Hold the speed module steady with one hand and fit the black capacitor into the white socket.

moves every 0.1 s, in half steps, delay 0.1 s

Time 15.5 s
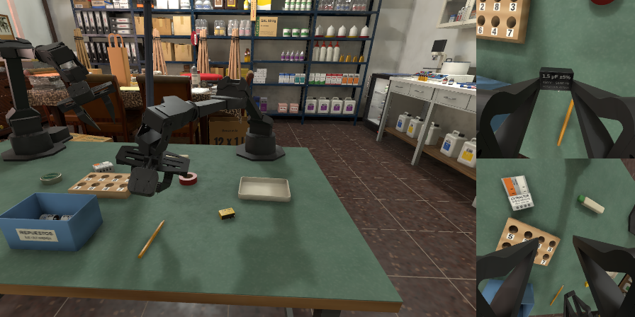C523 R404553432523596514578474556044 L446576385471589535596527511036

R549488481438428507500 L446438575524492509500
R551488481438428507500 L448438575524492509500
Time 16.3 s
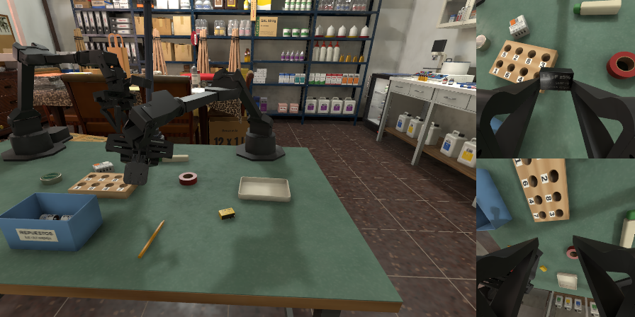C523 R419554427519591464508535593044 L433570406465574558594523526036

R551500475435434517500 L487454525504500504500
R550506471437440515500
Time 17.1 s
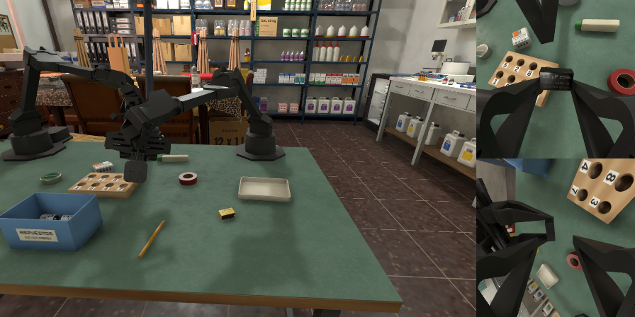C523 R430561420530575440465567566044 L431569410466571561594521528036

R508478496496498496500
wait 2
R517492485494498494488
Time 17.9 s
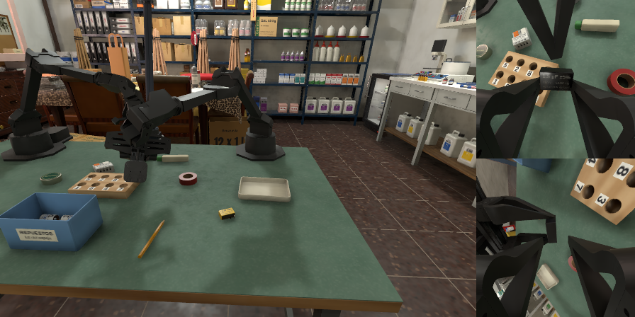C523 R433564417532573439464568564032 L431569410466571561594521528036

R517496473
R515490481
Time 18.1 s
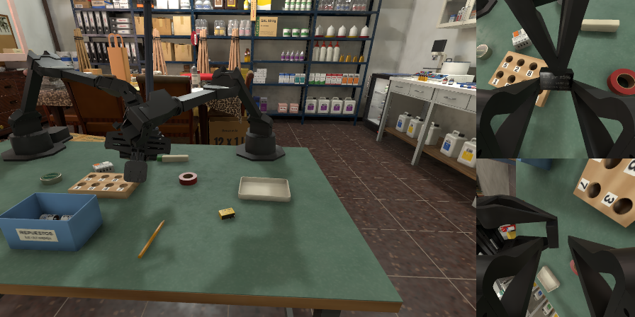C523 R434566414532572439464569563032 L431569410466571561594521528036

hold
hold
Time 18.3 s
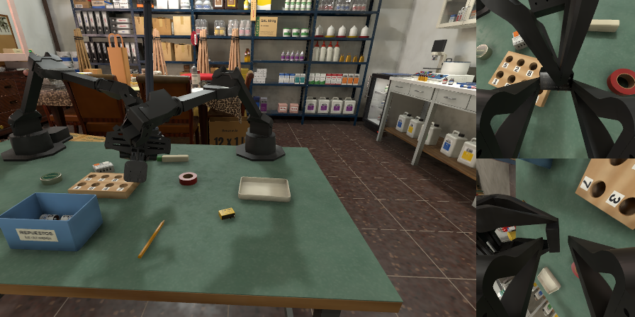C523 R435567413532572439465569563032 L431569410466571561594521528036

hold
hold
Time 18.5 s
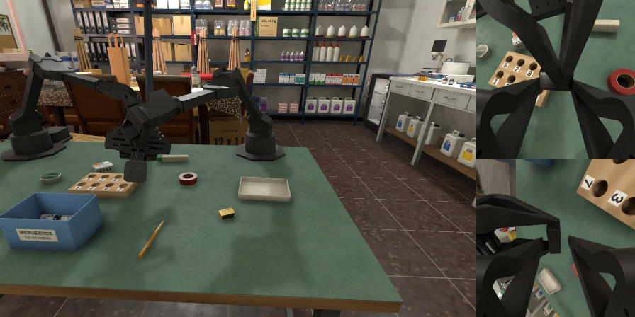C523 R435568413533572439465570563032 L431569410466571561594521528036

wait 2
R508478498498500496500
R512478503498500496468
hold
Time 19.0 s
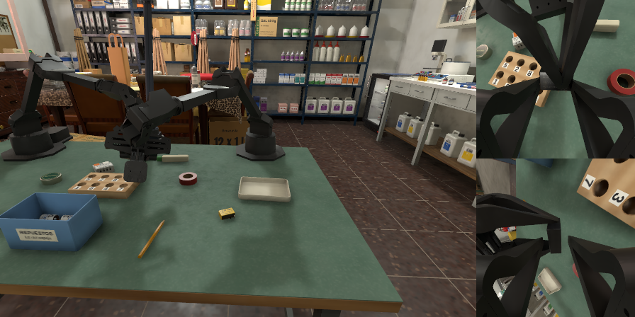C523 R435567413532572438465570563029 L431569410466571561594521528036

hold
hold
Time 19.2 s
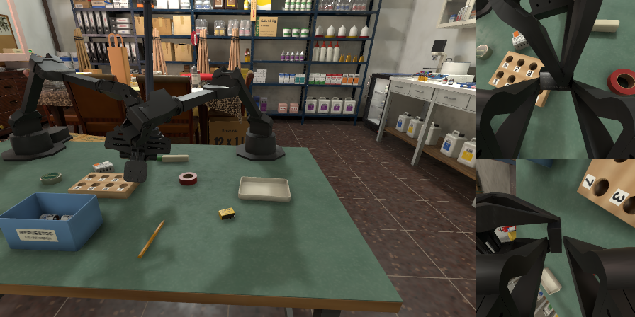C523 R435567413532572438465570563014 L431569410466571561594521528036

hold
hold
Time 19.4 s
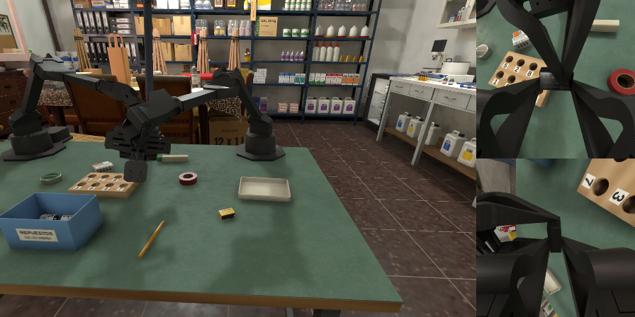C523 R435567413532572438465570563013 L431569410466571561594521528036

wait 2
L496462500498492500500
L496462500500488496500
L496462500500486494500
hold
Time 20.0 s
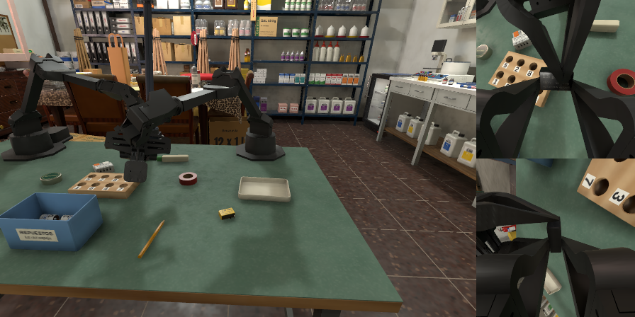C523 R435567413532572438465570563013 L431569410466571561593520530036

hold
L494462502498492500518
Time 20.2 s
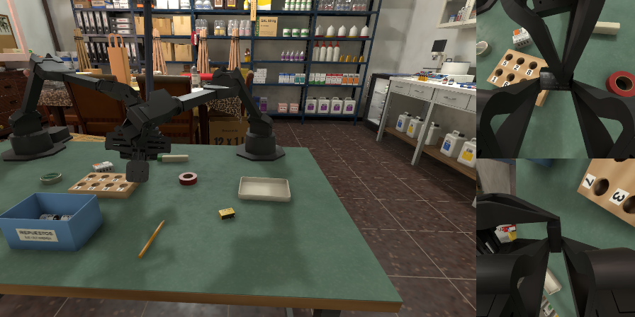C523 R435567413532572438465570563013 L431569410466571561593518531036

hold
hold
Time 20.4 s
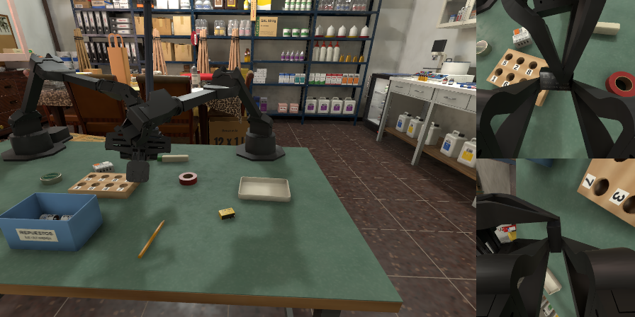C523 R435567413532572438465570563013 L431569410465571561593516534043

hold
L496462500
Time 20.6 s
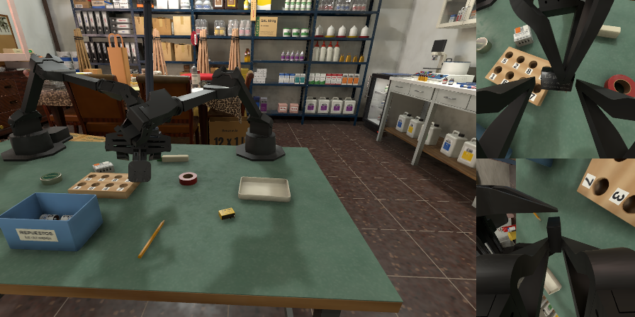C523 R435567413532572438465570563013 L431569410465571561593515535054

L500456492
R504478504500500494500 L505448484
R491470518509510488500 L503438480498490504500
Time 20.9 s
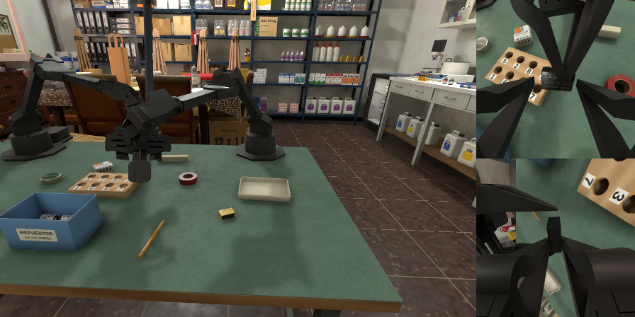C523 R435567413532572438465570563013 L431568410465571561593515535054

R472462535521524481500 L497440482504476498500
R445452557531538474500 L480454501510466495500
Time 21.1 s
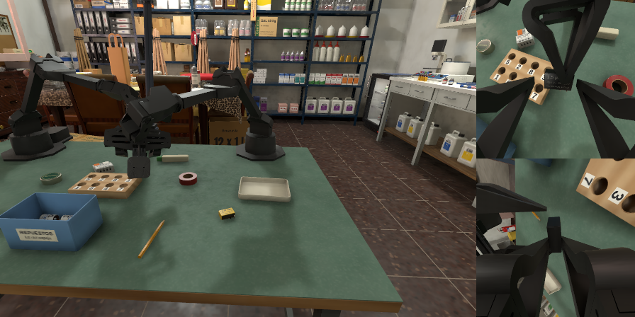C523 R435569414531574440467568566013 L431565409464571561592515537054

R426436572538548466500 L465466522512462493500
R412440579540556464500 L452472541510460495500
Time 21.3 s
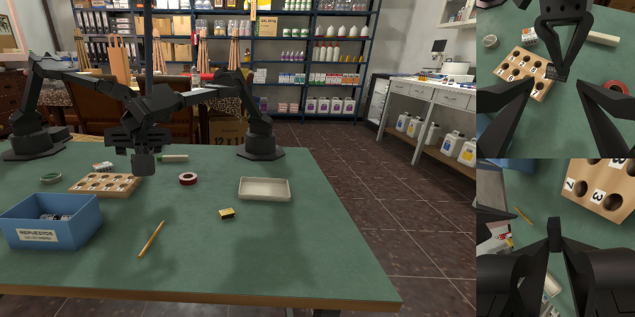C523 R431570417529577443476564573013 L431564408462570560589510545054

R403454581542560466500 L443470551510460495500
R399462581540562470500 L441472555510460495500
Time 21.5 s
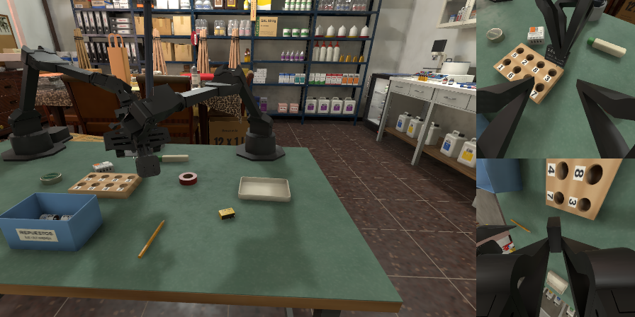C523 R423567425526582449499553585013 L427565411456568559582503558054

R398466579540564472500 L443476555510460495460
R398472579537566474500 L445478553510460495460
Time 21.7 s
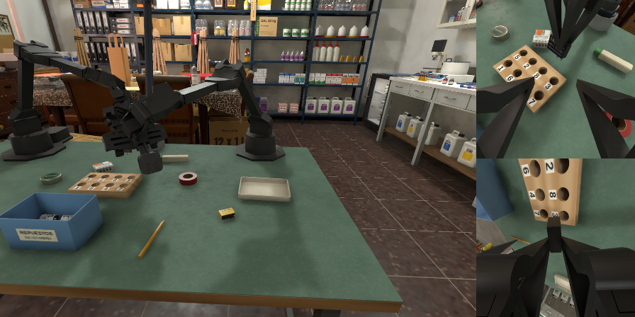C523 R414567431523586454518543589013 L422566416452567557575497567053

R400478579537566476500 L445478551510460495460
R402490577535568480500 L447478549510460495460
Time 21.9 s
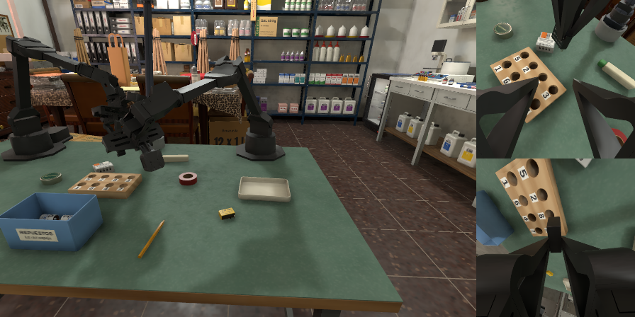C523 R408567436520589458533534588013 L419567419449567555568492573040

R408504575533568482500 L447478549512458495500
R418522568531566486500 L447480547512458495500
